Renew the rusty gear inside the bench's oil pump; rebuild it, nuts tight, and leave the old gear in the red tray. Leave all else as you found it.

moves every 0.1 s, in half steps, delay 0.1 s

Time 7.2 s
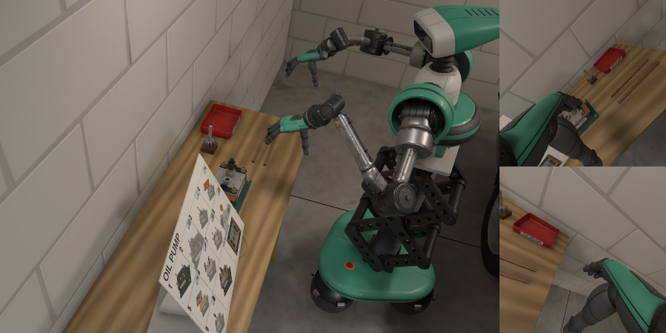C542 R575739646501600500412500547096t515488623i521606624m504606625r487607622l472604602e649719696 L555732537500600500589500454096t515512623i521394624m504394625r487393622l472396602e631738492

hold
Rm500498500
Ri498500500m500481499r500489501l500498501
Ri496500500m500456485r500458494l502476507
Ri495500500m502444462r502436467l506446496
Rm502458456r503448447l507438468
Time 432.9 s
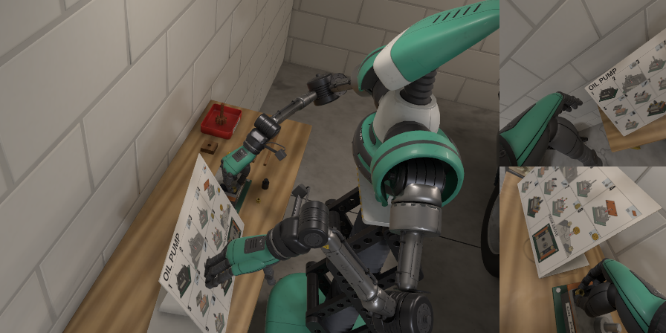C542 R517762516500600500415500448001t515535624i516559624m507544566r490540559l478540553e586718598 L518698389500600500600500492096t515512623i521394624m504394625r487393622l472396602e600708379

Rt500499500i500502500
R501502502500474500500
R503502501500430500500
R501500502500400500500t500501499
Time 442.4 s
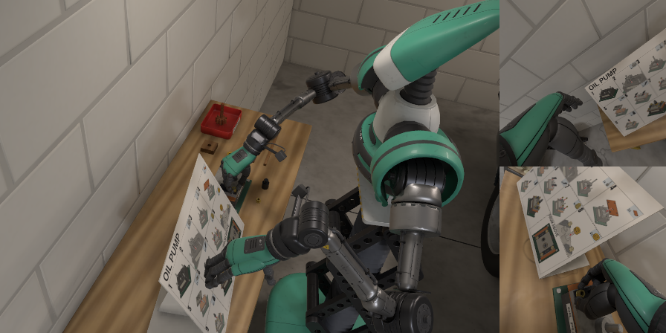C542 R517763515500600501420501439004t514533623i518559624m506544566r490542558l478541553e585715599 L518698389500600500600500492096t515512623i521394624m504394625r487393622l472396602e600708379

R499498503499394498500t500501500
R499498503497390499500t499501500
R498498501497386499500t500498501i499501500m500500503r500499502l500499502
R500498500497410499500t501504499i498497499m500500507r500499507l501499506
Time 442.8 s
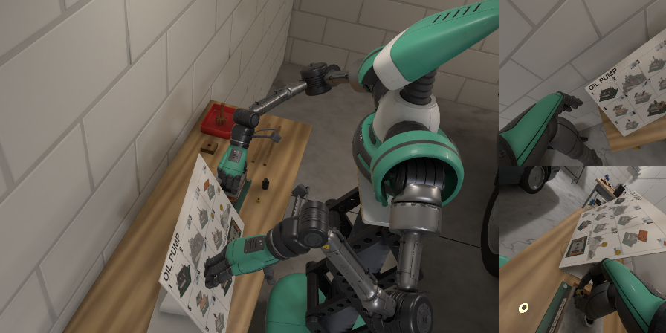C542 R517763516500600502481502402004t514533623i518560624m506544566r490542558l478541553e577709598 L518698389500600500600500492096t515512623i521394624m504394625r487393622l472396602e600708379

R499498498499454498500t502505499m500500504r500499504l501499504
Ri499496499m500500501r500500501l501500501
R503498501t501506499i501495499m500500498l500501498
R503498501500528500500t500507498i501494498m500500497r500501498e514494522
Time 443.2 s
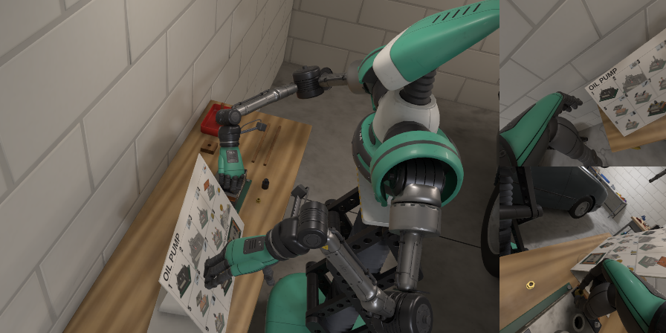C542 R517763516501600501521501402003t515534623i516559624m506544571r490541563l479539557e571708592 L518698389500600500600500492096t515512623i521394624m504394625r487393622l472396602e600708379

R500500500500570500500t500509498i501492498r500501498l500501498
R500500500500598500500t501510497i501491497m500500498r500501498
R502500499500606500500t501511497i501491497m500500498r500500498l500500498e555522536
R502500499500608500500t502512496i502489496m500501498r499500498e559552509
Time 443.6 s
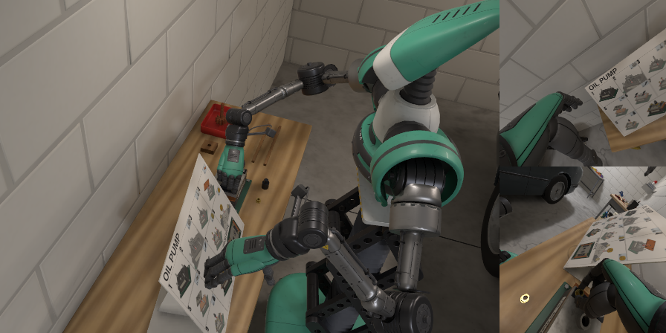C542 R517763516501600501481501402001t514535623i516558624m506544568r490542561l479541555e577708598 L518698389500600500600500492096t515512623i521394624m504394625r487393622l472396602e600708379

R499500498500612500500t502513496i502488496m500501498l500500498
R497498499498590501500t502507498i501494498m500500499l500501500
R499498498499550503500t501500500i499500500m500499501r501500501l500500501
Rt501499500i500501500r501500501
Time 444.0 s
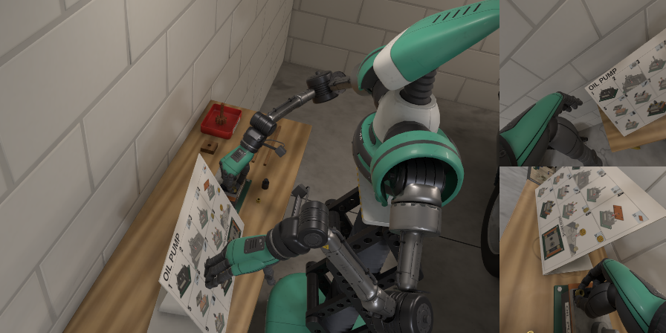C542 R517763515501600500421501438001t513535623i516558624m507545566r490542559l478541553e586717598 L518698389500600500600500492096t515512623i521394624m504394625r487393622l472396602e600708379

Ri500502500
R500500500502478499500t501500500
R501502502502436499500
R501500502500404500500i499500500
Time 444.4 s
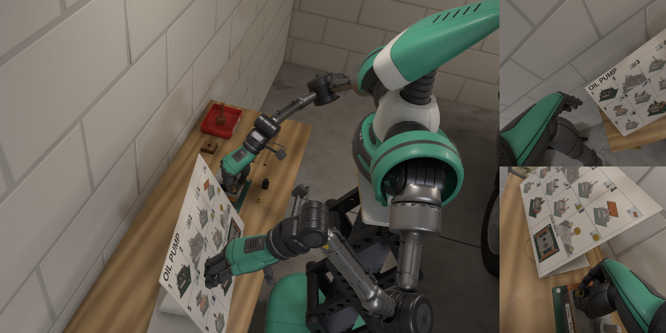C542 R517763515500600501420500440004t514533624i516560624m507544567r491542560l478540554e586717598 L518698389500600500600500492096t515512623i521394624m504394625r487393622l472396602e600708379

R499500503499394498500i500499500
R499498503499392498500i500499500
R500498500499390498500
R500498500497414499500t501503500m500500507r499499506l501499505
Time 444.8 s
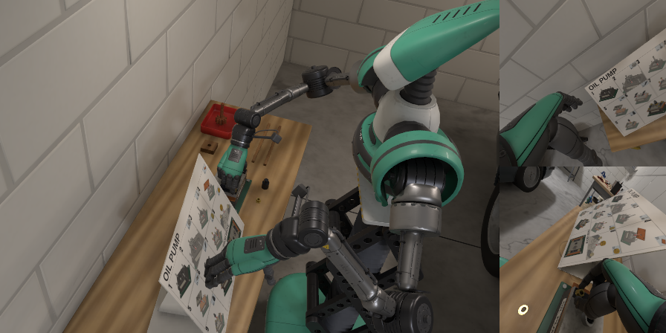C542 R517763516500600502477502403005t514533624i516561625m507544567r491542560l478540554e579711598 L518698389500600500600500492096t515512623i521394624m504394625r487393622l472396602e600708379

R502498499497456499500t502510497i501491497m500500505r499499504l501499503
Rt502518494i502485495m500501500r499500500l501500500
Rt502518493i502485494m500500497r500500497
R502500499500524500500m500500497
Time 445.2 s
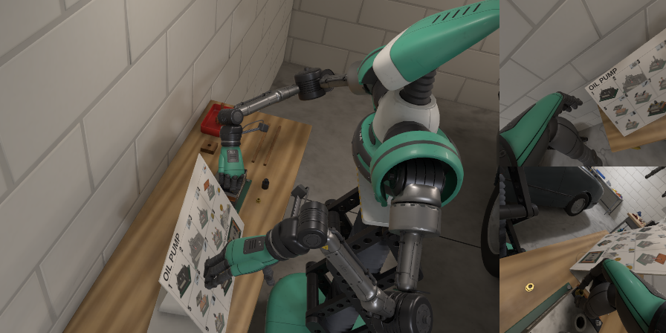C542 R517763516500600500516500401001t515535624i516559624m507544571r490541563l479540557e573710592 L518698389500600500600500492096t515512623i521394624m504394625r487393622l472396602e600708379

R502500499502564499500t503517494i503485494m500500497r500500497l500501498
R502500499502596499500m500500497l500500498
R500500500500608500500m500500497r500501497l500500498
R500500500498608501500m500500497r500501497l500501498e545522521
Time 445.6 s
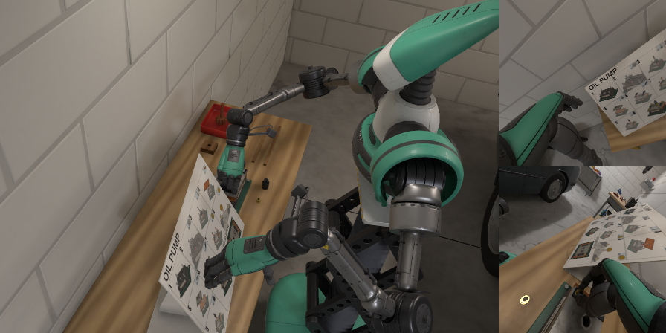C542 R517763516501600501479502402000t514538623i517557623m507544567r490541559l478541554e578711597 L518698389500600500600500492096t515512623i521394624m504394625r487393622l472396602e600708379

R500500500499608503500
R499500498499594503500t503510497i501492497m500500499r500500499l500500499
R499498498501556502500t501502499i500498499m500500501r500499501l500499501
R499500498500520500500t501500500i500500499m500500502
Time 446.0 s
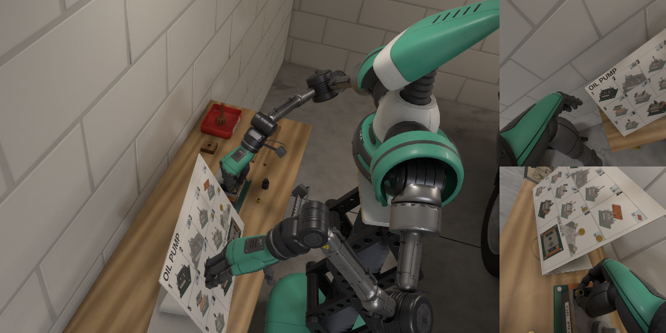C542 R517763516500600500419501441000t513537623i517558624m507544564r490542557l478541552e585716599 L518698389500600500600500492096t515512623i521394624m504394625r487393622l472396602e600708379

R497500499500504500500t501500500i500501500
R500500500500486500500t501500500
R502500499500446500500t501501499
R501500502500412500500t501502499
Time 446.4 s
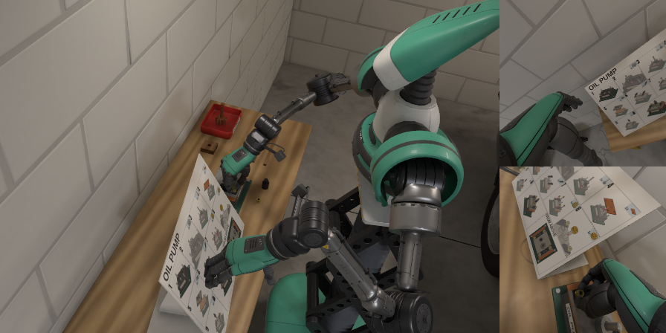C542 R517763515501600500416501446003t512534624i517559624m507544566r490541558l478540553e586717598 L518698389500600500600500492096t515512623i521394624m504394625r487393622l472396602e600708379

R499500503500396500500
R499498503500394500500
R498498501498392501500i500498499
R500498500497398499500t502501500i499501500m499500508r500500508l501499506
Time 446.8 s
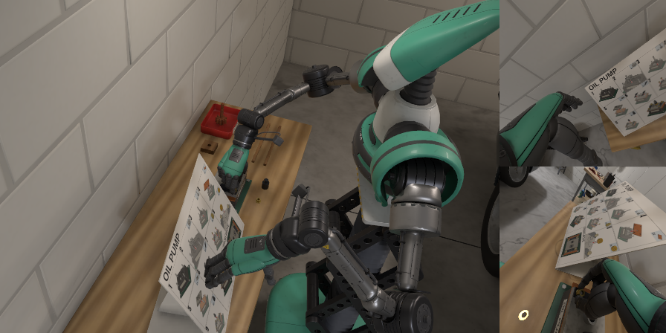C542 R517763516501600502467502405003t514534623i517561624m507544566r490541558l478540553e580711599 L518698389500600500600500492096t515512623i521394624m504394625r487393622l472396602e600708379

R500498500497434499500t502508498i500494498m499500506r500500506l501499505
Rt502515495i501487496m500500501r500501502l501500501
Rt502517494i502485495r500500497
R502498499500512500500t501513496i501489497r500500497
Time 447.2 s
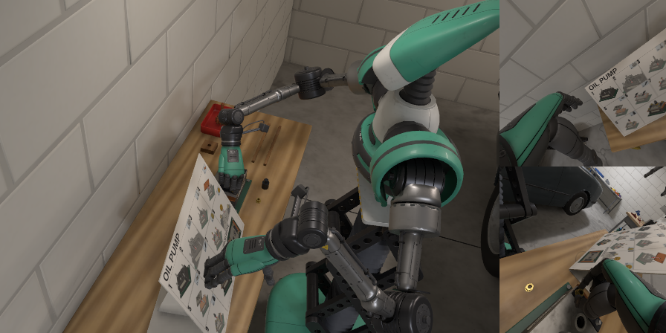C542 R517763516500600500514500401001t515535623i516559624m506544571r490541563l479539558e573710593 L518698389500600500600500492096t515512623i521394624m504394625r487393622l472396602e600708379

R502500499502548499500m500500497r500500497l500500498
R502500499502586499500t502513496i501490496m500500497l500500498
R502500499500604500500t503515495i502488495m500500497r500501497l500501498
R500500500498608501500t503517494i503486494m500500497l500501498e553532518
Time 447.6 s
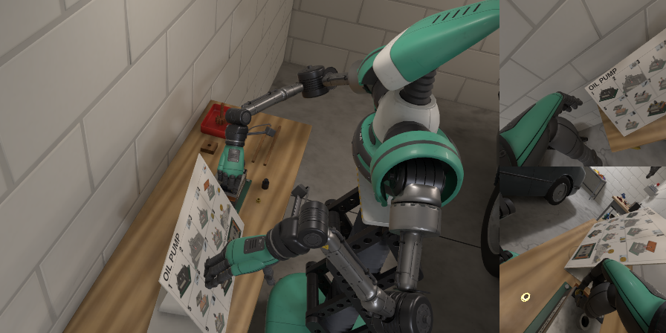C542 R517763516501600501484501401000t514536623i516558624m507544567r490541560l479540554e577710597 L518698389500600500600500492096t515512623i521394624m504394625r487393622l472396602e600708379

R499500498500610500500r500501498l500501498
R499500498500606500500t503513496i502489496
R498500497498570501500t501504499i500496499m500500501r500500501l500500501
R497500499500530500500t501500500i499501500
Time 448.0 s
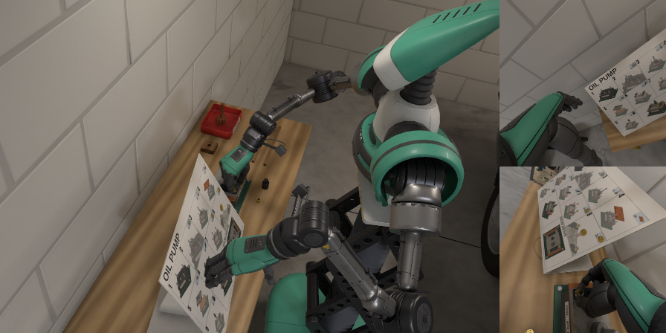C542 R517763516501600501421501439000t514536623i517558624m507544564r490542557l478541552e586717598 L518698389500600500600500492096t515512623i521394624m504394625r487393622l472396602e600708379

Rt501499500i499502500
R500500500502502499500
R500500500
hold
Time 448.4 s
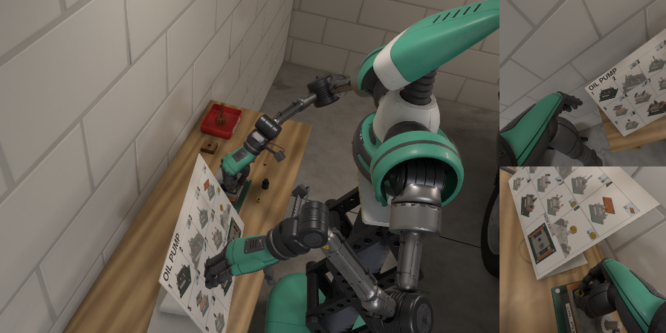C542 R517763516501600500413501450003t514534624i516560624m507544565r490542559l478541553e586719597 L518698389500600500600500492096t515512623i521394624m504394625r487393622l472396602e600708379

hold
R502500499501458502500
R502502499501414502500t501502499
R498500501500392500500
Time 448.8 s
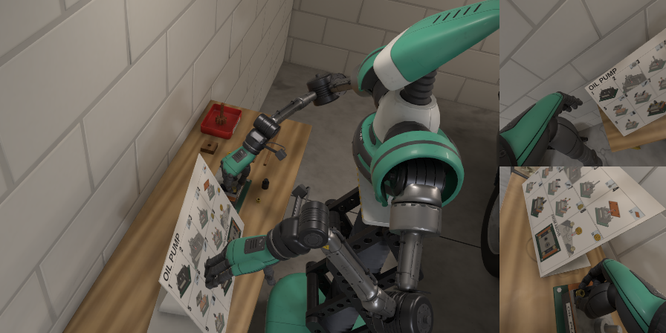C542 R517763515500600501424501435004t514533624i516560624m507544565r490542559l478541553e586718598 L518698389500600500600500492096t515512623i521394624m504394625r487393622l472396602e600708379

R498500504499390498500
R498498501497388499500i500499500
R500496500497388499500t500499501i499503501m499500509r500499507l501498506
R499496498497420499500t500506499i500495499m499500507r500499506l501498505
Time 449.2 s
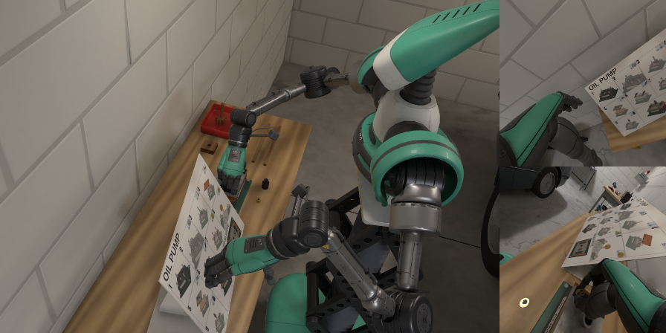C542 R517763516500600501490501400003t515534623i516561624m507544566r490542559l478541554e578711597 L518698389500600500600500492096t515512623i521394624m504394625r487393622l472396602e600708379

Rt501513496i502488496m500500503r500500502l500500502
Rt502518494i503483494m500500497r500500497l500500497
R503498501500502500500
R502498499500534500500m500500497r500500497l501501498
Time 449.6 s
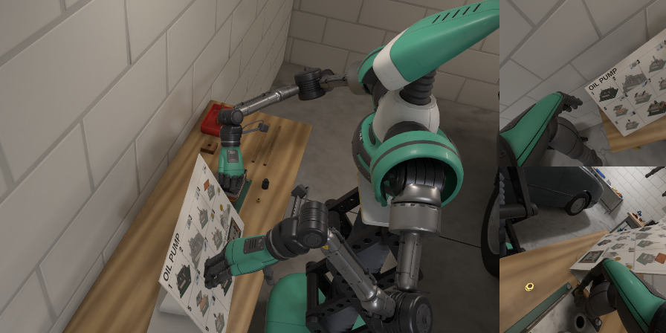C542 R517763516500600501515501401001t515535624i516559624m506544570r490541562l479540556e573710592 L518698389500600500600500492096t515512623i521394624m504394625r487393622l472396602e600708379

R502500499500576500500t502518494i503485495m500500497r500500497l501501498
R502500499500602500500m500500497l500501498
R501500497498608501500m500500497r500501497l500500498e552526526
R501500497498608501500e552546502
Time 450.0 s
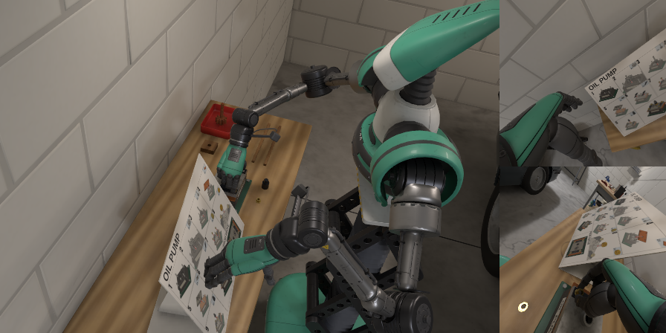C542 R517763516501600501464501407000t514536624i518558625m506544566r490541559l479540553e579711598 L518698389500600500600500492096t515512623i521394624m504394625r487393622l472396602e600708379

R499500496500610500500t504516494i501487495m500500498l500500499
R498500497500582500500t502506498i500495498m500500499r500499500
R499500498499542503500t501498501i500502501m500500501r500499501l500500501
R499500498501512502500t502498501i500504501l500500501
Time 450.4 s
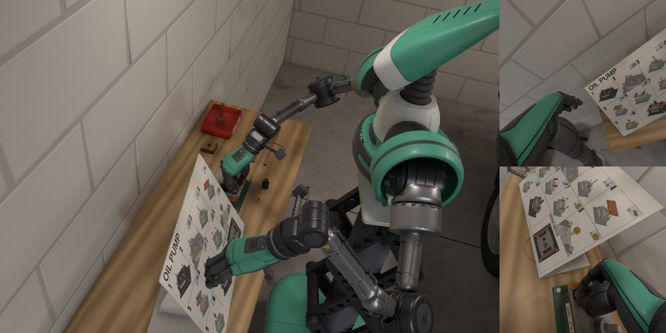C542 R517763515501600500416501446000t512536623i518556624m506544564r491541557l479540552e587719597 L518698389500600500600500492096t515512623i521394624m504394625r487393622l472396602e600708379

Rt502498500i500504501r500500501
R500500500502470499500t502498500
R501502502502426499500i500502500
R501500504500396500500i500501500
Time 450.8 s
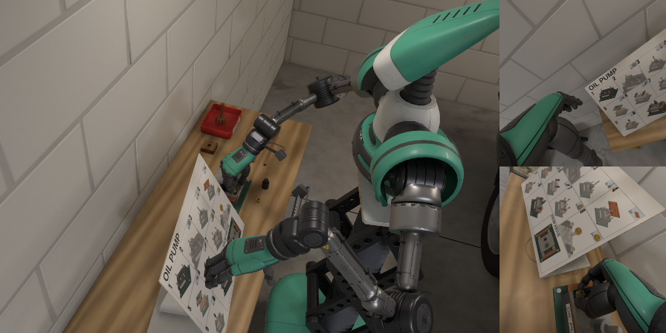C542 R517763515500600501422501437004t514533624i518560625m506544566r491541558l479540553e587719597 L518698389500600500600500492096t515512623i521394624m504394625r487393622l472396602e600708379

R498498504498388501500t500499500m500500501
R497498502497388499500
R500498500499390498500t501500500i498502500m500500506r500499505l500499504
R502496499497420499500t501504499i498498499m500500508r499499507l500499506
